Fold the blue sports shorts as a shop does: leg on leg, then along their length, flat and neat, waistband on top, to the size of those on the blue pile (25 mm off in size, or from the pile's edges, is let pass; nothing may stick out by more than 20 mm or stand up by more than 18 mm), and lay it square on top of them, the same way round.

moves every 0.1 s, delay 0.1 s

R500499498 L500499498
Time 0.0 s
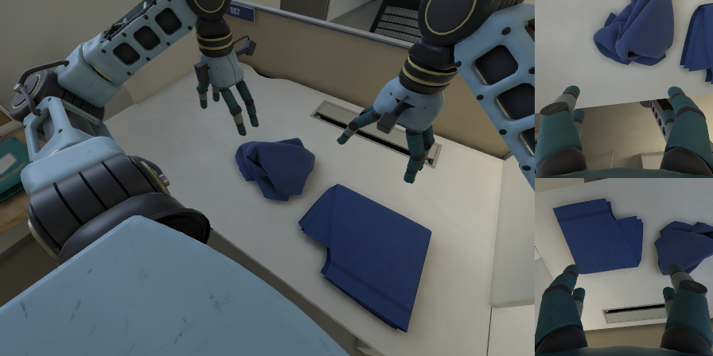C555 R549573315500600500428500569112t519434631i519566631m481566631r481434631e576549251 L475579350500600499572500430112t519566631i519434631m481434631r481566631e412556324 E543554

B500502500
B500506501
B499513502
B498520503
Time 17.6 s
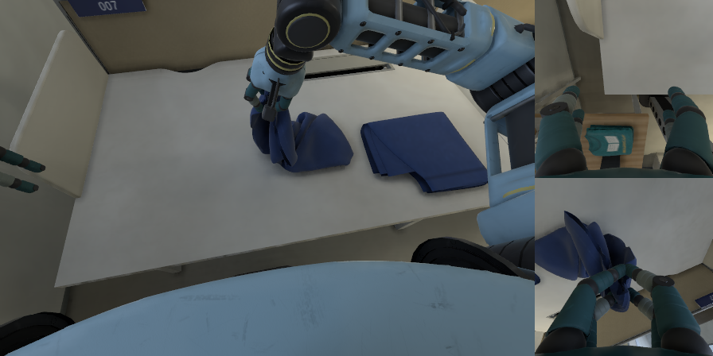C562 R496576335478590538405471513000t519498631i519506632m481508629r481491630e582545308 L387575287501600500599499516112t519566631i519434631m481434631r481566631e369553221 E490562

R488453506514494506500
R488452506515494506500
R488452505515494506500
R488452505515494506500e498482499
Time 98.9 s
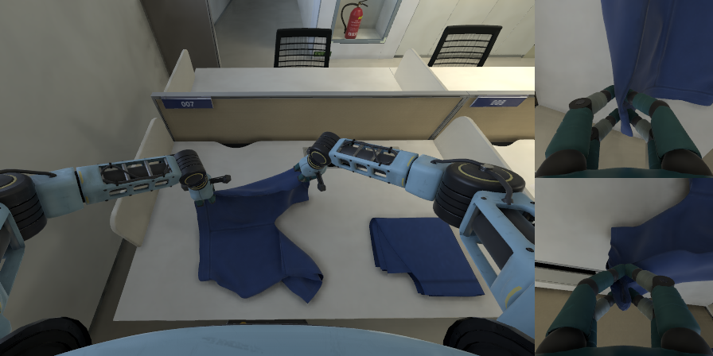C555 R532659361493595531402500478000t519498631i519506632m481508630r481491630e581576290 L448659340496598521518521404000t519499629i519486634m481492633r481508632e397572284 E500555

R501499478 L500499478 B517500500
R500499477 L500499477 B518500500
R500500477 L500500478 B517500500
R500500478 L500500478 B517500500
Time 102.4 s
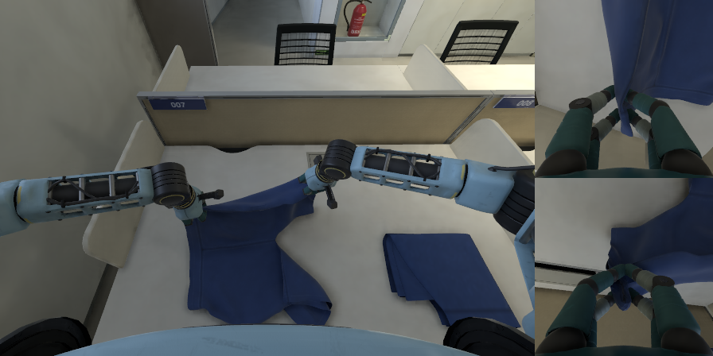C555 R532642340493595530402500478000t519498631i519506632m481508630r481491630e598569283 L447642318496598520518521404000t519499629i519486634m481492633r481508633e384565274 E500555

Re504518501 Le497519499
Re503518501 Le497519499
Re503518501 Le497519499
Re502518501 Le498518500
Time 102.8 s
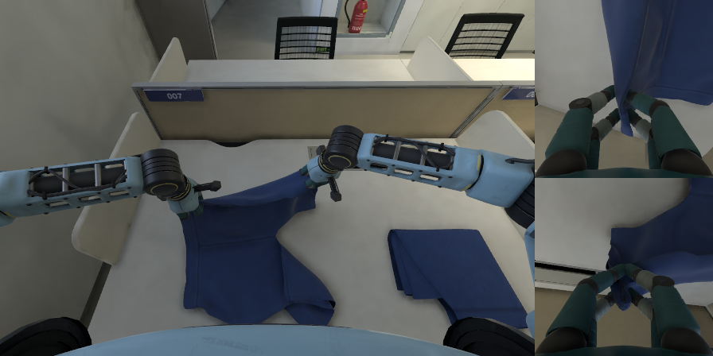C555 R532632340493595530402500478000t519498631i519506632m481508630r481491630e600565283 L447633318496598520518521404000t519499629i519486634m481492633r481508633e382561274 E500555

Re502517501 Le498518500
Re501515501 L500500499e499516500
R500500499e501513501 Le499515500
Re500512501 Le500512501
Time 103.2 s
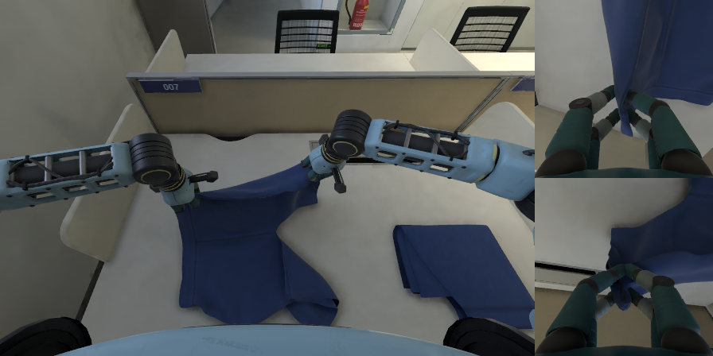C555 R532623340493595530402500478000t519498631i519506632m481508630r481491630e601562283 L447624318496598520518521404000t519499629i519486634m481492633r481508633e382558273 E500555

Re500511501 Le500511501
Re500509501 Le500509501
L501500499
R500500499
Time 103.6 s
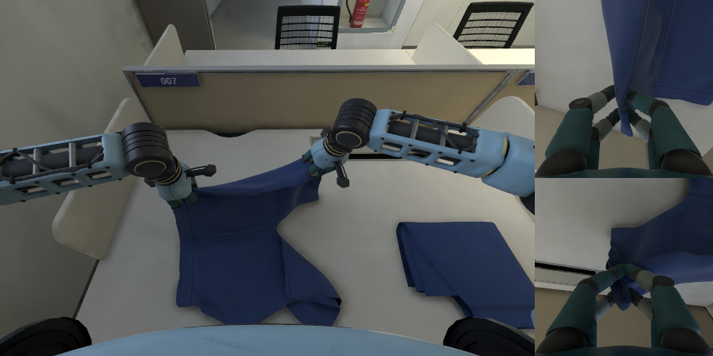C555 R532618340493595530402500478000t519498631i519506632m481508630r481491630e601560283 L447618318496598520518521404000t519499629i519486634m481492633r481508633e381556273 E500555

hold
hold
R498505505 L497506504499500500500
R496511511 L495511509
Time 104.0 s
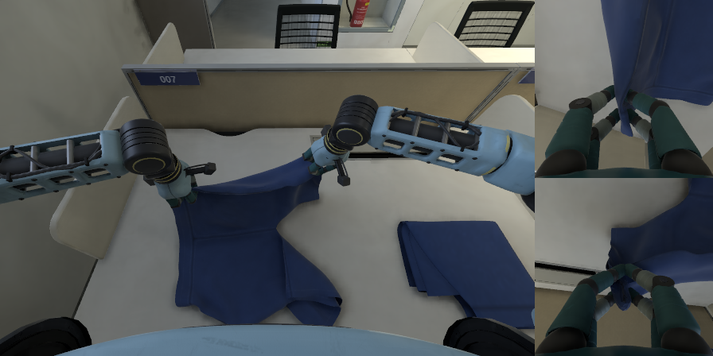C555 R532617340493595530402500478000t519498631i519506632m481508630r481491630e601559283 L447617318496598520518521404000t519499629i519486634m481492633r481508633e381556273 E500555

R495515516 L493515513498499499500
R494516517500499499500 L493516515498499499500
R494516517 L493516515498499499500
R494515516500499500500 L493516514498499500500
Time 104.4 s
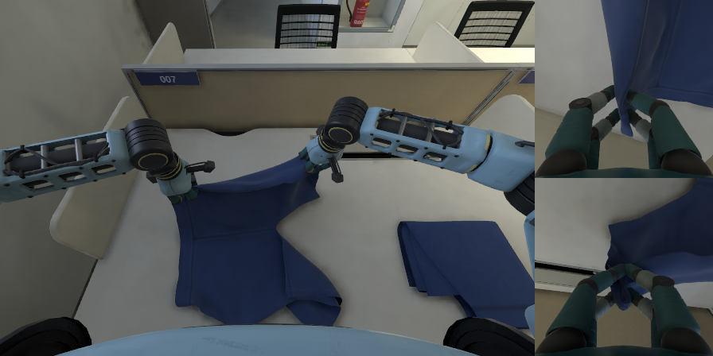C555 R531622345493595530403500477000t519498631i519506632m481508630r481491630e598561285 L445622323496598518519518404000t519499629i519486634m481492633r481508633e382557274 E500555

R494515516 L493517514498499500500
R494516517 L493517514498499500500
R494516517500499500500 L493516514498499499500
R494516517 L493516514498499499500
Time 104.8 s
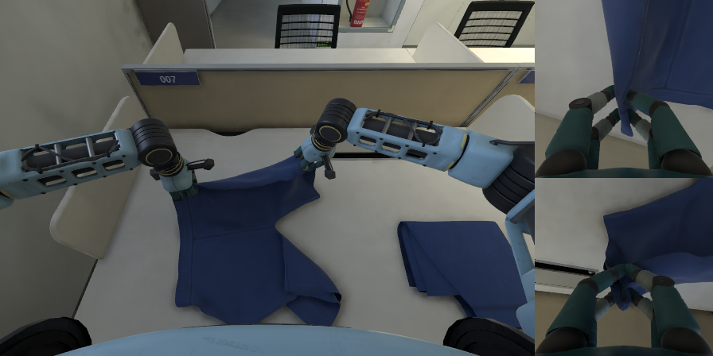C555 R528627351493595529403500477000t519498631i519506632m481508630r481491630e593563288 L443628328496599515520515403000t519499629i519486634m481492633r481508633e383559276 E500555

R494515517 L493516514
R494515517 L493516514498499499500
R494515517 L493516514
R494515517500499500500 L493516514498499499500
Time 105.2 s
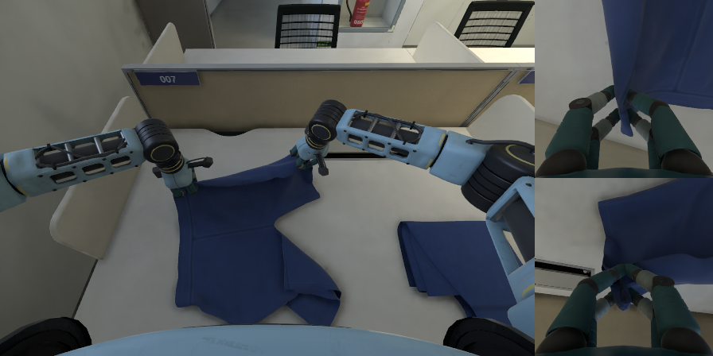C555 R526633357493596528403500476000t519498631i519506632m481508630r481491630e588566291 L441634333497599512521512403000t519499629i519486634m481492633r481508633e385561277 E500555

R494515517 L493515515498499500500
R494515517 L493515515498499500500
R493515517501499500500 L494515514498499499500
R494515517 L494515514498499499500
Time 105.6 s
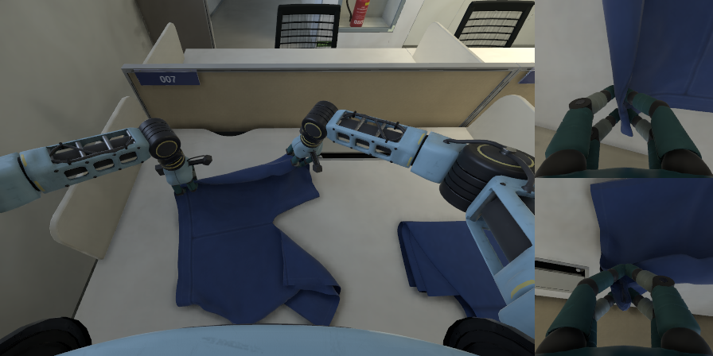C555 R524638363493596528403500475000t519498631i519506632m481508630r481491630e581568293 L439639338498600509523510403000t519499629i519486634m481492633r481508633e388563279 E500555

R494515517501499500500 L494514514497499499500
R494515517501499500500 L494514514
R493515517 L495514514497499499500
R493515517501499500500 L495514514497499499500
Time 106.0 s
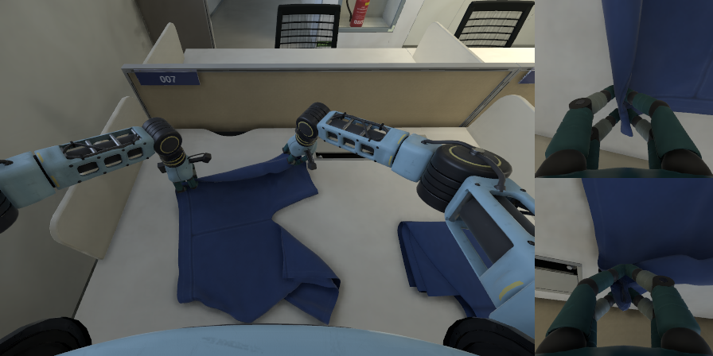C555 R522643369492596528404500474000t519498631i519506632m481508630r481491630e574571295 L437644343499600506524506403000t519499629i519486634m481492633r481508633e391566282 E500555

R493515517 L495514513497499499500
R494514518501498499500 L495514513497499500500
R493514518 L494514513498499500500
R494513516 L494513513498499500500
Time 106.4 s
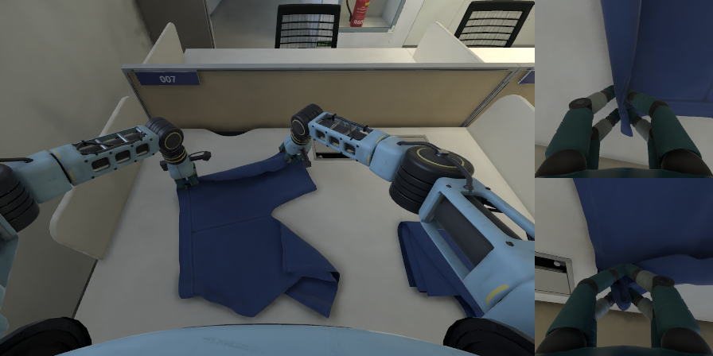C555 R520649375492596527404500472000t519498631i519506632m481508630r481491630e563573296 L435649348500600502525502403000t519499629i519486634m481492633r481508633e396568285 E500555

R496510510e460503499 L496509509
R498505504501500500500 L499504504499499500500e507501505
hold
hold
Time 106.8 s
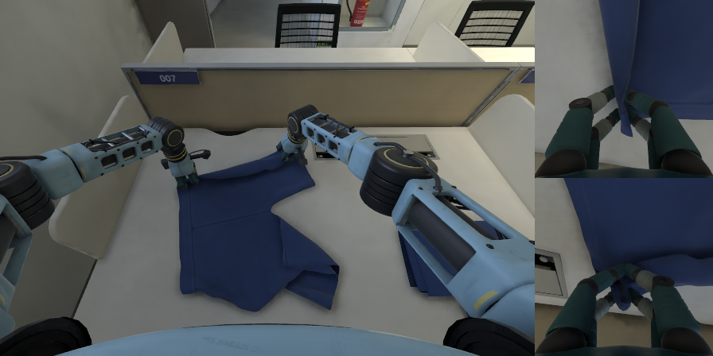C555 R518652379492596528404500472000t519498631i519506632m481508630r481491630e550574296 L434652351500600500526500403000t519499629i519486634m481492633r481508633e400570287 E500555

L501499499
hold
hold
Rt500524483i500462469m500468476r500533476 Lt500480486i500544468m500539469r500462470
Rt500501495i500487489m500490493r500511493 Lt500501497i500522486m500516488r500484488
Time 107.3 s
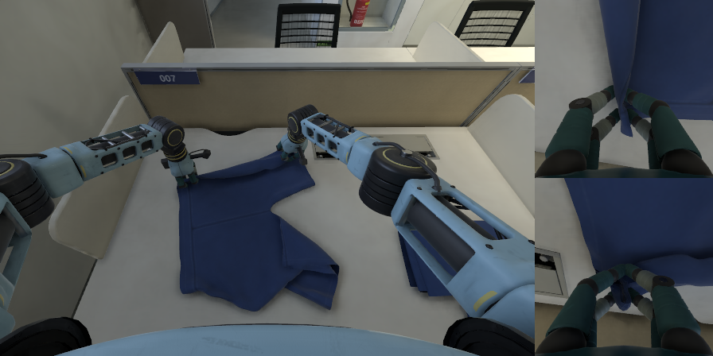C555 R518652380492596528404500472000t519498631i519506632m481508630r481491630e549574296 L434652351500600500526500403000t519499629i519486634m481492633r481508633e400569288 E500555

Rt500475501i500521499m500520502r500481501 Lt500523502i500491496m500485498r500516498
Rt500464501i500534500m500532502r500469502 Lt500534503i500478497m500472499r500527499
Rm500535501r500466501 Lt500536502i500472499m500469500r500531500
Rt500483499i500521500m500521500r500479500 Lt500519500i500482500m500481500r500519500
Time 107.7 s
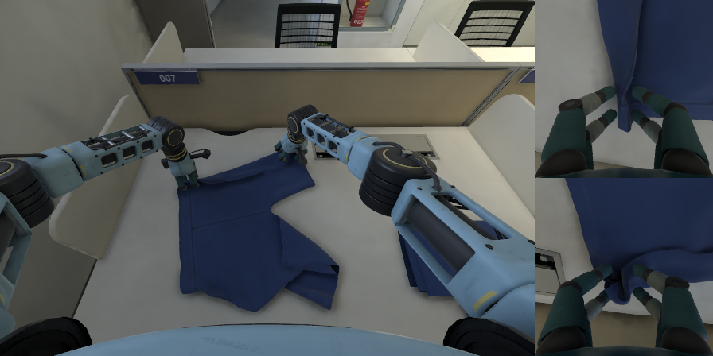C555 R518652380492596528404500472040t519470632i519526632m481528632r481472632e549574296 L434652351500600500526500403032t519525631i519476631m481476631r481524631e400569288 E500555

Rm500507499r500492499 Lt500506500i500493500m500493500r500507500
Rr500499500 Lt500499500m500499500
Rm500499500r500501500
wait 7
L501499500
R501498497
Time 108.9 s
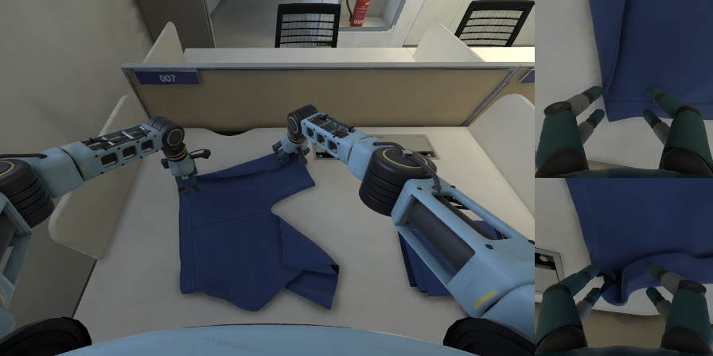C555 R518652380492596528404500472064t519460631i519540631m481540631r481459631e549574296 L434652351500600500526500403056t519536631i519464631m481464631r481536631e400569288 E500555

hold
hold
hold
R501488500502500501500 L500489502
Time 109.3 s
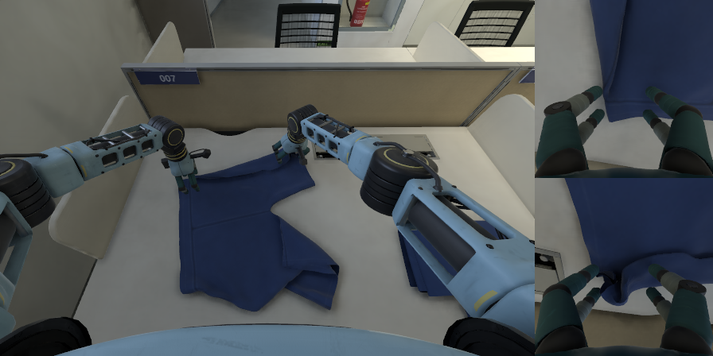C555 R518651379492596528404500472064t519460631i519540631m481540631r481459631e550574296 L434652351500600500526500403056t519536631i519464631m481464631r481536631e400569288 E500555

R500477502503500501500 L498479504
R501468503504500501500 L497470505
R501465503504500502500 L496468504500501500500
R502465501 L496467502500502500500
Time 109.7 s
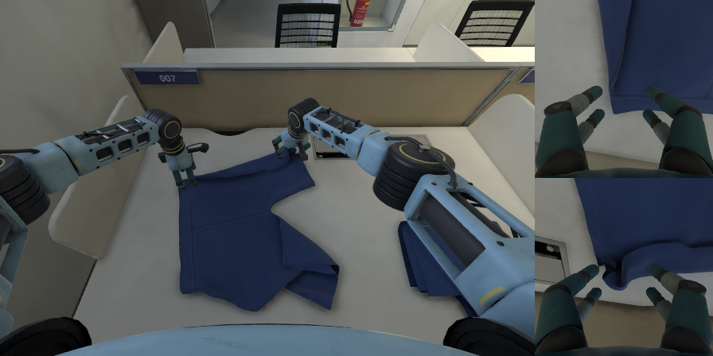C555 R518644381491595531404501472064t519460631i519540631m481540631r481459631e555572297 L433646353500600500526500403056t519536631i519464631m481464631r481536631e399567288 E500555

R503465500500500501500 L495466500500503500500
R504465498 L494466498500503500500
R505465497498499499500 L494465496500503500500
R505465495 L494465495500504500500
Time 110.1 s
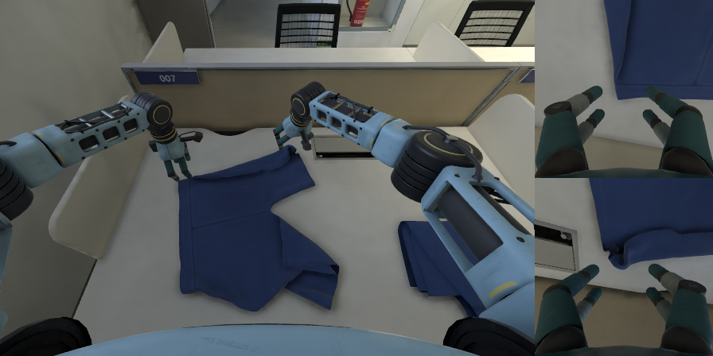C555 R519633381491594532404500472064t519460631i519540631m481540631r481459631e562567298 L431635353500600500523500403056t519536631i519464631m481464631r481536631e396563287 E500555

R505467495498500499500 L494467494500504500500
R504477496 L495477495
R503487497 L498487497
hold
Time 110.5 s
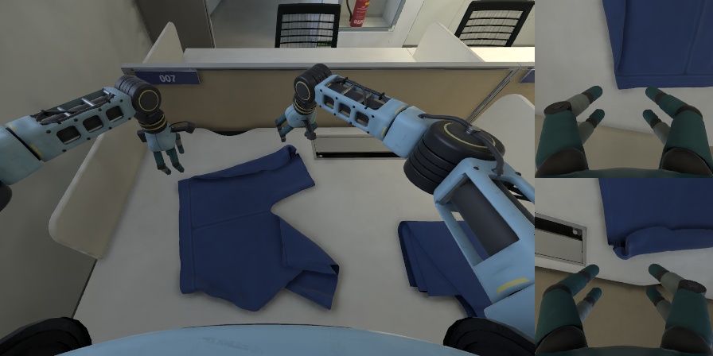C555 R520623380492595530404501471064t519460631i519540631m481540631r481459631e566563299 L429625352500600501519501402056t519536631i519464631m481464631r481536631e392559285 E500555

hold
hold
L501499499
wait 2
R500500500
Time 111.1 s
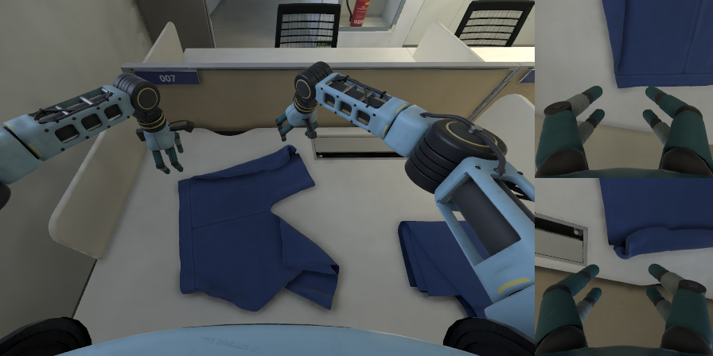C555 R520623380492595530404501471064t519460631i519540631m481540631r481459631e566562299 L429624352500600500519500402056t519536631i519464631m481464631r481536631e392559285 E500555

hold
hold
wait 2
R501499497 L501499498 B501500500
R501499495 L501499495 B503500500
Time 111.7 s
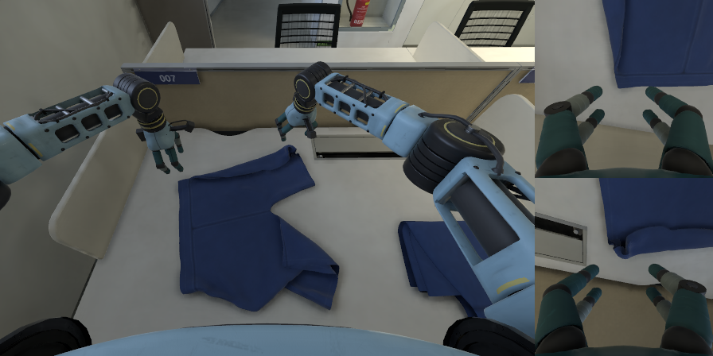C555 R520623380492595530404501471064t519460631i519540631m481540631r481459631e565563299 L429624352500600500519500402056t519536631i519464631m481464631r481536631e392559285 E500555

R501500491e507497499 L501499492e497496498 B507500500
R501500488 L500500488 B510500500
R501500485 L500500486 B512500500
R501500483 L501500483 B513500500
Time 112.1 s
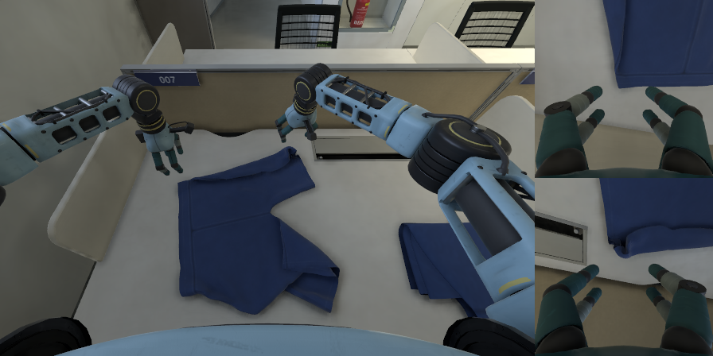C555 R520623379492595530404501471064t519460631i519540631m481540631r481459631e568562299 L429624350500600501519501402056t519536631i519464631m481464631r481536631e391558284 E500555

R501499481 L501499481 B514500500
R501499481 L501499481 B514500500
R501499483 L501499483 B512500500
R500500486 L500499486 B510500500
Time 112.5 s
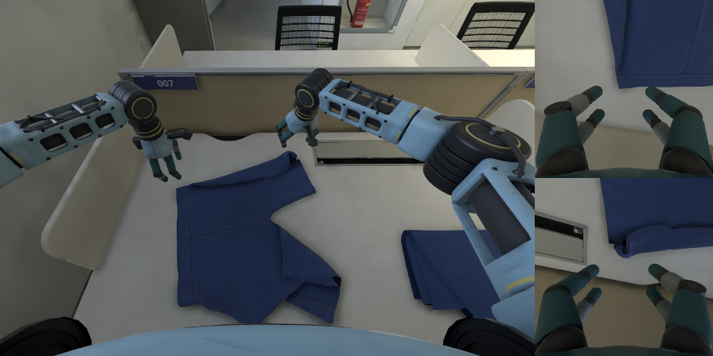C555 R520623373492595530404501472064t519460631i519540631m481540631r481459631e573562298 L429625344500600501519501402056t519536631i519464631m481464631r481536631e387558280 E500555

R500499489 L501499489 B507500500
R501499492
hold
hold
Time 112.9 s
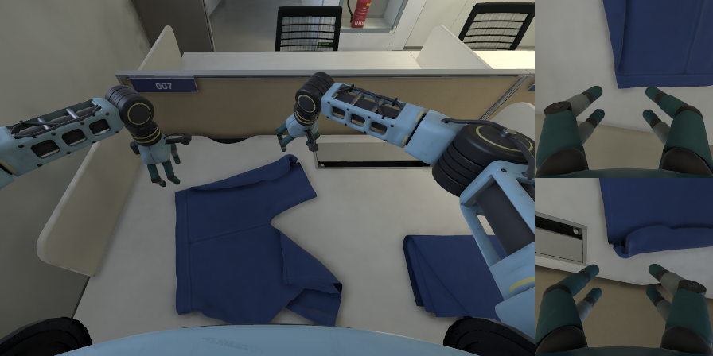C555 R520623369492595530404501472064t519460631i519540631m481540631r481459631e576562296 L429625341500600500519500402056t519536631i519464631m481464631r481536631e385558277 E500555

hold
hold
hold
R501499499
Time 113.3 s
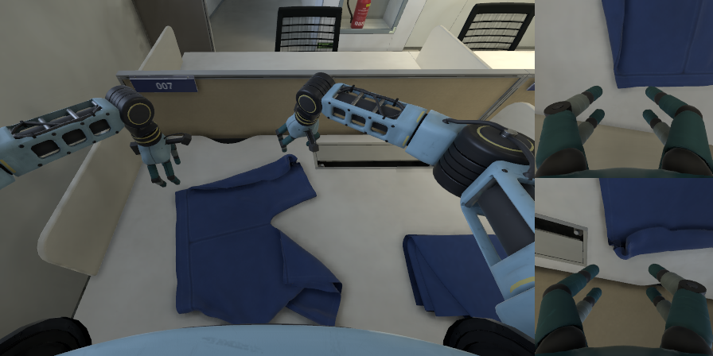C555 R520623369492595530404501471064t519460631i519540631m481540631r481459631e577562297 L429625341500600500519500402056t519536631i519464631m481464631r481536631e386558278 E500555

Re499503501 L501498499e501503501
Re500505501 Le500506501
Re500508501 Le500510501
R500498499e500510501 Le500512500
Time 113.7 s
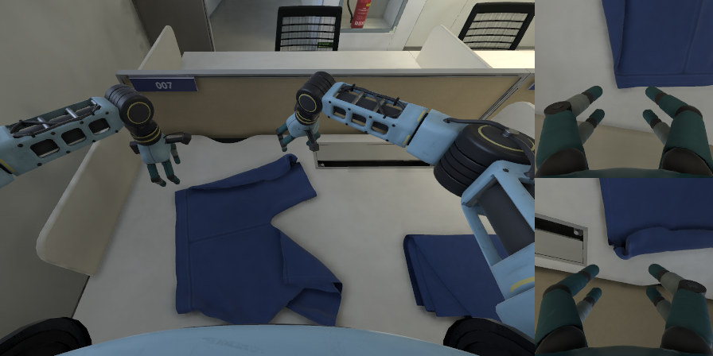C555 R520622369492595530404501471064t519460631i519540631m481540631r481459631e577562297 L429623341500600500519500402056t519536631i519464631m481464631r481536631e385557278 E500555

R500498499e500512501 Le500514500
Re500513501 L500499498e500515501
Re500513502 Le500516501
Re500515502 Le500517501
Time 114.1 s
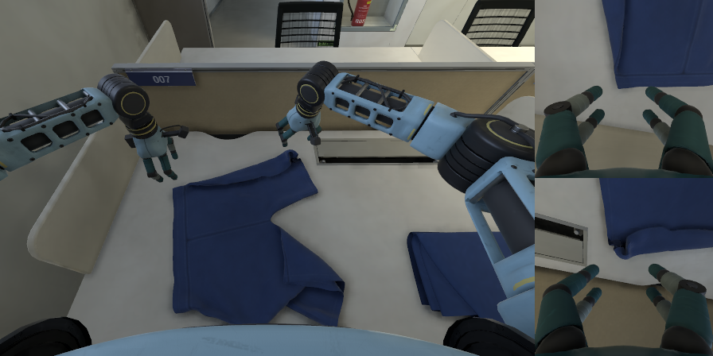C555 R520616369492595530404501471064t519460631i519540631m481540631r481459631e577560297 L429618341500600500519500402056t519536631i519464631m481464631r481536631e385556278 E500555

Re500516502 Le500519502
Re499517502 L501499499e501520502
R501500499e499515501 Le501519502
Re498513501 Le501517502
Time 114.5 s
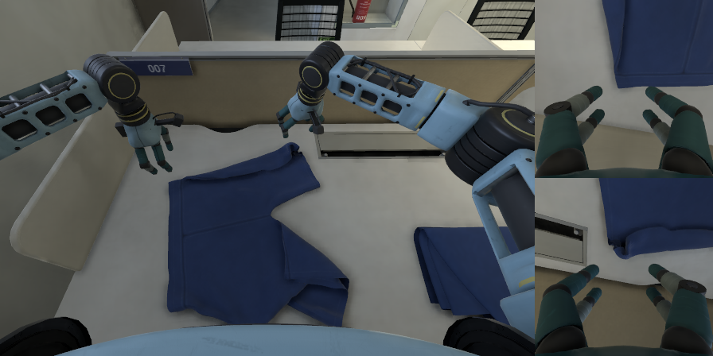C555 R520607369492595530404500471064t519460631i519540631m481540631r481459631e578555297 L429608341500600501519501402056t519536631i519464631m481464631r481536631e384552278 E500555

R501500499e498511501 Le502513502
Re498509501 L501500499e502510502
hold
hold
